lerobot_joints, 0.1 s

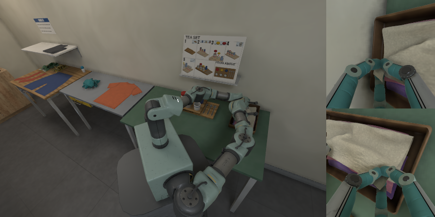R joints 84 -18 -89 43 -142 78 20, 662 186 60, 50 14 -86, -78 -36 -51, 0, tips 0 -5 148, 7 2 149, -7 6 149. L joints 86 26 -105 52 -140 52 -76, 809 311 58, 71 20 -67, -18 -88 -45, 0, tips 0 6 149, 5 -3 147, -8 -7 148. Torso joints 273. Base. Camera -16 -360 892, 16 74 -66, 94 -31 -13
{"right_j1.pos": 83.6, "right_j2.pos": -17.8, "right_j3.pos": -88.7, "right_j4.pos": 42.6, "right_j5.pos": -142.2, "right_j6.pos": 78.1, "right_j7.pos": 20.1, "right_grip.pos": 0, "right_thumb_x.pos": 0.0, "right_thumb_y.pos": -5.4, "right_thumb_z.pos": 147.9, "right_index_x.pos": 7.0, "right_index_y.pos": 2.3, "right_index_z.pos": 148.7, "right_middle_x.pos": -7.2, "right_middle_y.pos": 6.2, "right_middle_z.pos": 149.4, "left_j1.pos": 86.5, "left_j2.pos": 26.2, "left_j3.pos": -104.7, "left_j4.pos": 52.2, "left_j5.pos": -140.2, "left_j6.pos": 52.0, "left_j7.pos": -76.0, "left_grip.pos": 0, "left_thumb_x.pos": 0.0, "left_thumb_y.pos": 6.1, "left_thumb_z.pos": 148.6, "left_index_x.pos": 5.1, "left_index_y.pos": -3.1, "left_index_z.pos": 147.0, "left_middle_x.pos": -8.2, "left_middle_y.pos": -7.2, "left_middle_z.pos": 148.4, "t1.pos": 272.8, "forward.pos": 0.0, "left.pos": 0.0, "turn_left.pos": 0.0}

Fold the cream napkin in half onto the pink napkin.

{"right_j1.pos": 82.9, "right_j2.pos": -19.1, "right_j3.pos": -90.6, "right_j4.pos": 42.5, "right_j5.pos": -143.4, "right_j6.pos": 77.5, "right_j7.pos": 19.3, "right_grip.pos": 6, "right_thumb_x.pos": 0.0, "right_thumb_y.pos": 8.8, "right_thumb_z.pos": 140.3, "right_index_x.pos": -12.1, "right_index_y.pos": -7.2, "right_index_z.pos": 136.4, "right_middle_x.pos": 12.2, "right_middle_y.pos": -7.7, "right_middle_z.pos": 136.2, "left_j1.pos": 85.7, "left_j2.pos": 27.0, "left_j3.pos": -105.0, "left_j4.pos": 52.9, "left_j5.pos": -140.9, "left_j6.pos": 51.7, "left_j7.pos": -75.4, "left_grip.pos": 4, "left_thumb_x.pos": 0.0, "left_thumb_y.pos": -9.8, "left_thumb_z.pos": 140.1, "left_index_x.pos": -10.1, "left_index_y.pos": 5.6, "left_index_z.pos": 136.8, "left_middle_x.pos": 9.5, "left_middle_y.pos": 6.0, "left_middle_z.pos": 136.5, "t1.pos": 272.8, "forward.pos": -0.2, "left.pos": 0.1, "turn_left.pos": 0.0}
